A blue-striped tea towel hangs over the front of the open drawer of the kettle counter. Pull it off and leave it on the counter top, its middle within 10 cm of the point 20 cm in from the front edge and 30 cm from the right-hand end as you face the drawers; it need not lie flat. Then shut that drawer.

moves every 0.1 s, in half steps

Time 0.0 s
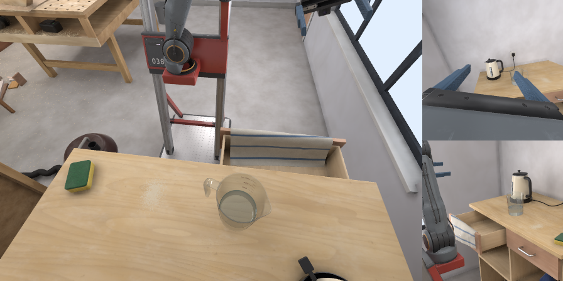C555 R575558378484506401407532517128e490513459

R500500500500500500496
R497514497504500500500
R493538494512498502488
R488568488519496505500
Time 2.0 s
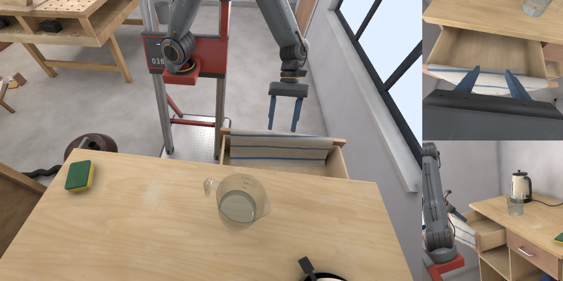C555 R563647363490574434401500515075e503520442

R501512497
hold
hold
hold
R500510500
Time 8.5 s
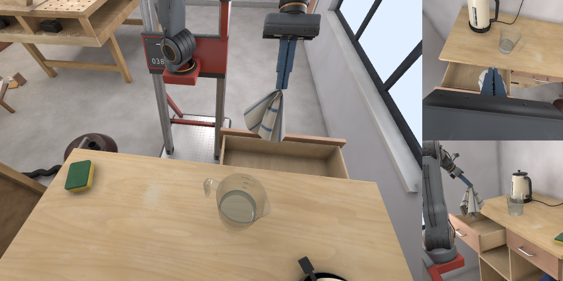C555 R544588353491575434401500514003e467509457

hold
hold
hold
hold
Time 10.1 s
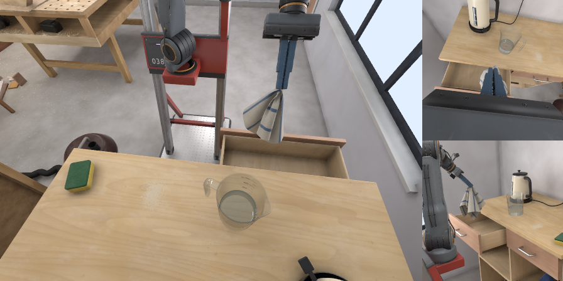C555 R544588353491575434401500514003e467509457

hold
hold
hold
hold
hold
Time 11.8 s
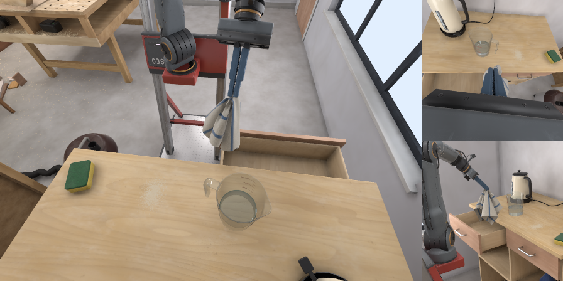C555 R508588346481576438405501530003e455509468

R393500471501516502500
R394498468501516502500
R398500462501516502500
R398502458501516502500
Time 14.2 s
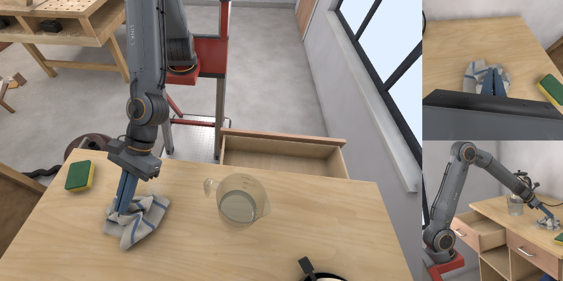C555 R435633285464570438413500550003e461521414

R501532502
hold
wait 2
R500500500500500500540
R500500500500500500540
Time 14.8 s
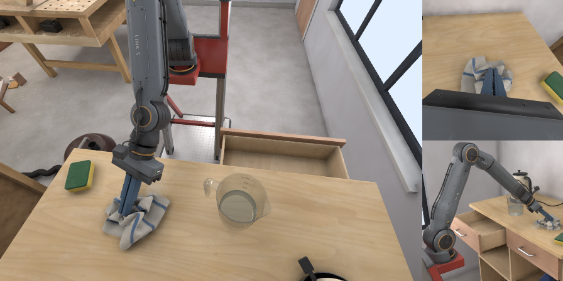C555 R435637285464570438413500550003e461522412

R500500500500500500540
R500500500500500500540
R500500500500500500534
hold
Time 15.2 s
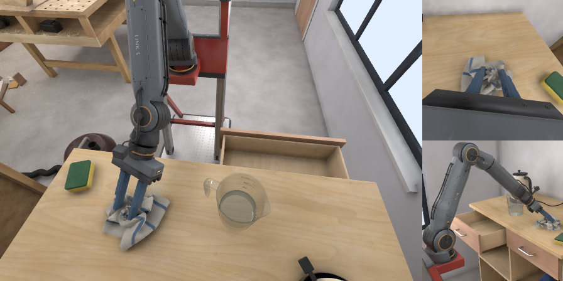C555 R435637285464570438413500550043e461522412

hold
hold
hold
hold
R508484514
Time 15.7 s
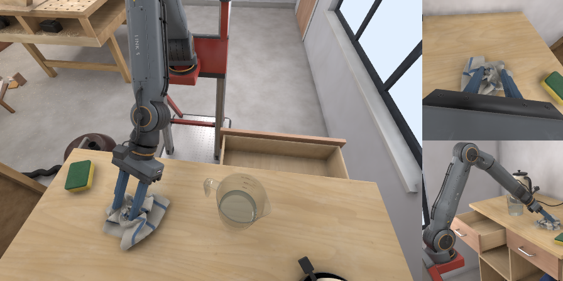C555 R435637286464570438413500550050e461522412

R517466532500500500503
R529446549
R536440556500500500504
R546442565
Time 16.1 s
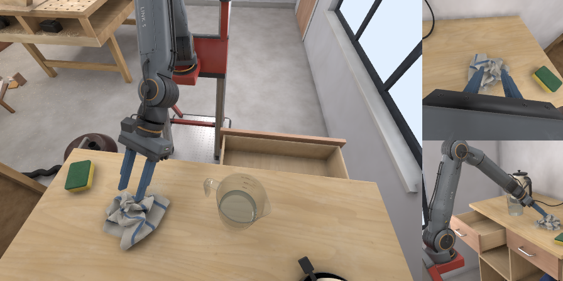C555 R442625297464570438413500550053e462516425

R553454571502500499506
R560466572502498499500
R569478573504494498500
R575494571504492498500
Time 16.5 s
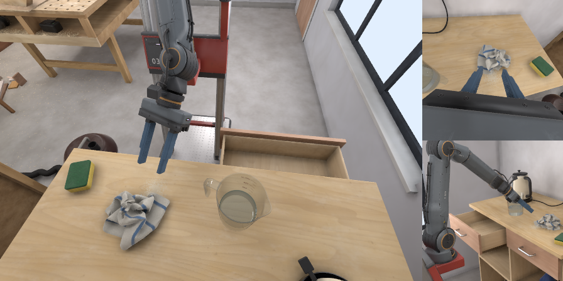C555 R456619313467570437412500547056e464511442

R577506570504490498500
R579516567504490498500
R579520567504490498504
R579522567504490498500
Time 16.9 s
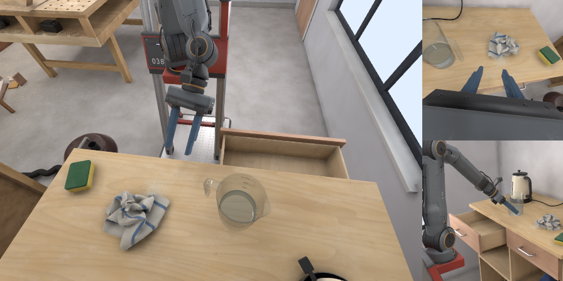C555 R473622328471572436409500541056e464510452

R579520567504490498506
R579522567504490498500
R579522567504492498507
R579522567504492498500
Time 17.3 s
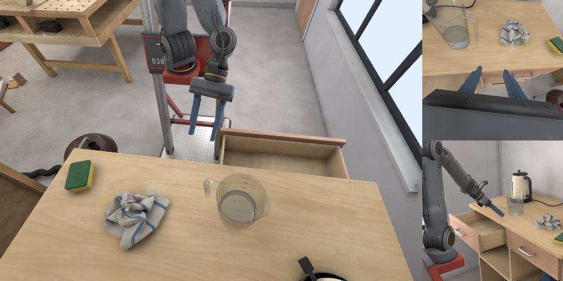C555 R490626342476573436406499535063e463509458

R579522565504490498500
R579522567504490498500
R581520566503490497503
R581522566503490497500
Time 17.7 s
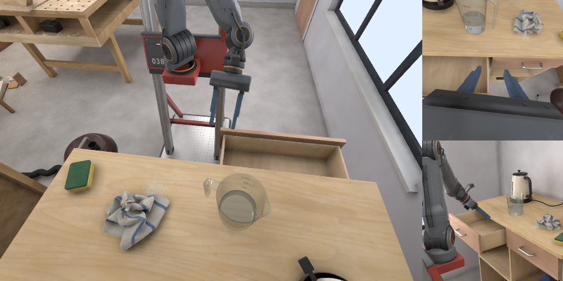C555 R507630357481573435404500528066e463509459

R579522567504490498500
R581522566504490498500
R581522566504490498503
R582528563504490498500
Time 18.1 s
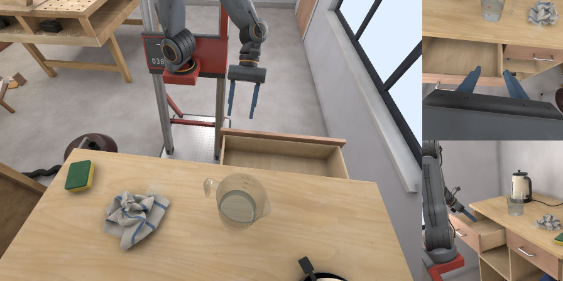C555 R525635371486574435402500521069e468510457

R581534555504490498500
R580544543504490498500
R575554530504492498500
R564560514504494498500
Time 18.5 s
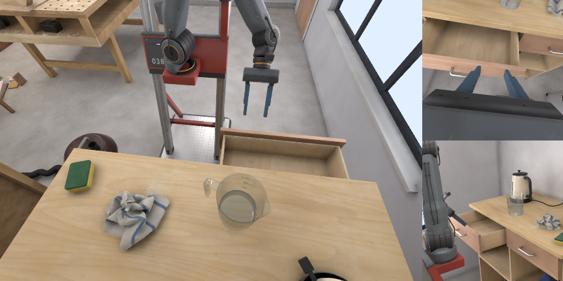C555 R539643379490575435401499515069e481512453

R553562502
R543564489
R535566481
R526556479
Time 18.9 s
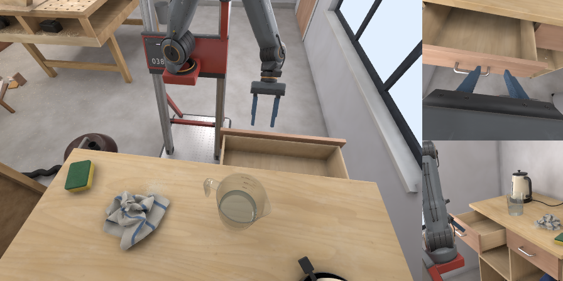C555 R550659377490576436401499514069e499518446

R518542480
R508524488
hold
hold
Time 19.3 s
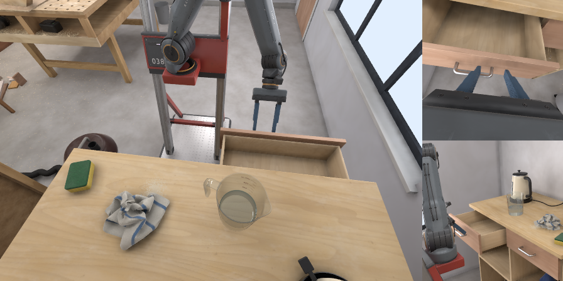C555 R552663375491576436401500514069e505521443

hold
hold
R498500486
R496500469
R493500457498500501500
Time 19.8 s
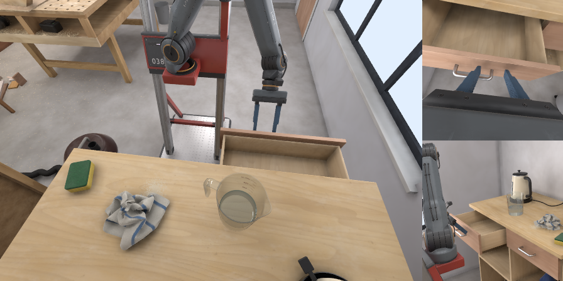C555 R552663373491576436401500514069e505521442

R493500451
R492500438497500499500
R490500428496500500500
R487500417
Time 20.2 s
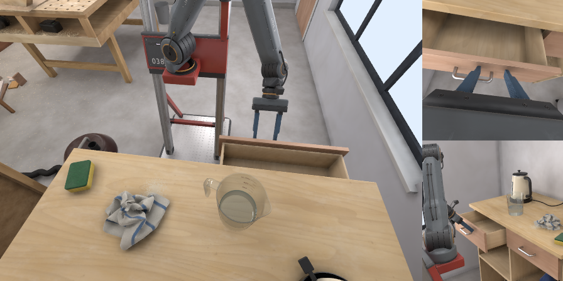C555 R550663359491575434401500514069e505523436

R488500414496500502500
R487500412
R488498414496500500500
R488498418
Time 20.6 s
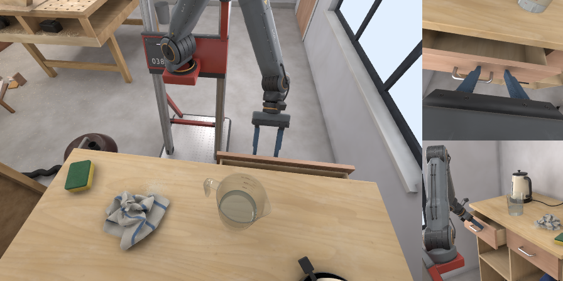C555 R547663339490574433401500514069e505526426

R489500427496500500500
R492500438
R495500452
R495498467
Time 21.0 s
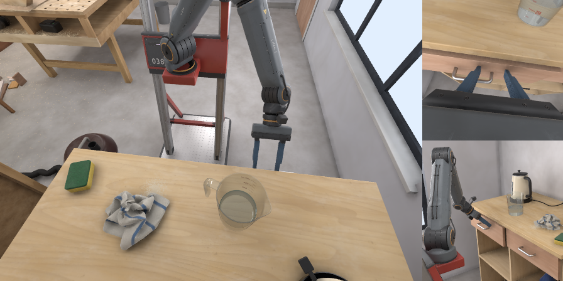C555 R545663327490573432401500514069e505529419

R496498476498500501500
R498498484
R498498490
R500500494
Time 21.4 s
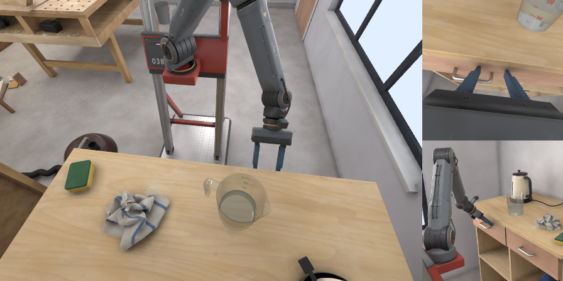C555 R544663322490572432401500514069e505530418

hold
R500500496
R498500496
R498500494
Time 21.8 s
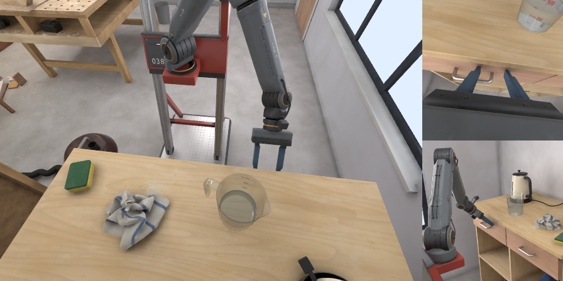C555 R544663321490572431401500514069e505530417

hold
R500500494
hold
R499500492
R498500490
hold
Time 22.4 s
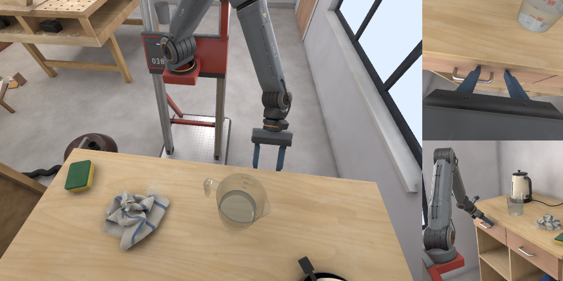C555 R544663321490572432401500514069e505530417

hold
R501486508
R506470530
R508456557
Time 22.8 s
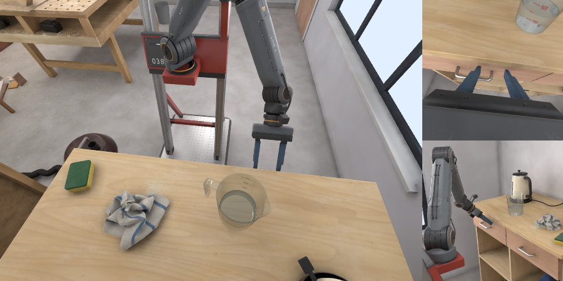C555 R545659325490572431401500514069e503528420

R511446573498500501500
R511442580
R511444578500500500500
R508454566
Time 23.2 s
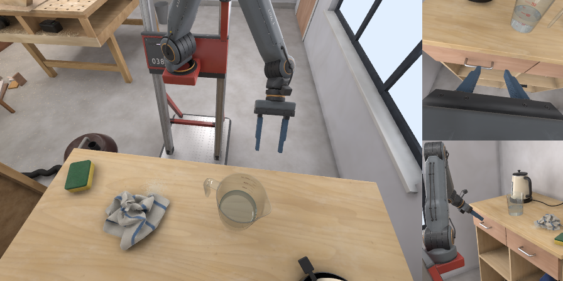C555 R547648340490571430401500514069e497520434

R506466547
R502482525
R501494508
hold
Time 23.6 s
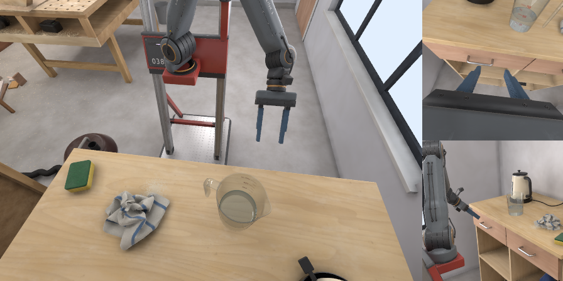C555 R548643347490571431401500514069e494517439

hold
hold
hold
hold
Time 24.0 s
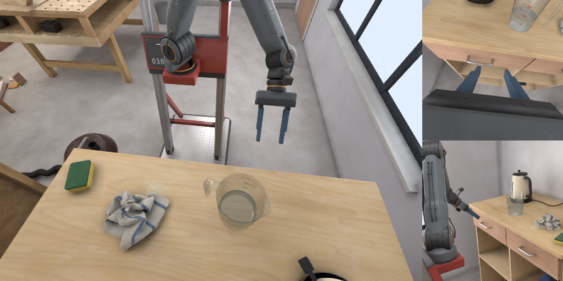C555 R548643347490572431401500514069e494517439

R500500500
hold
hold
hold
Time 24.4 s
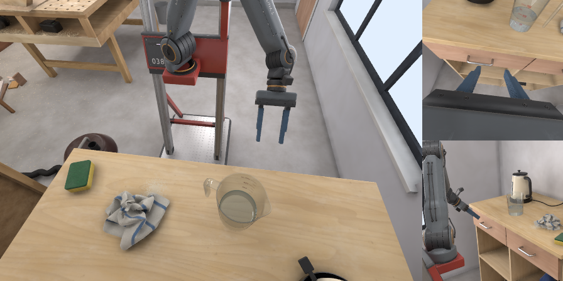C555 R548643347490572431401500514069e494517439

done
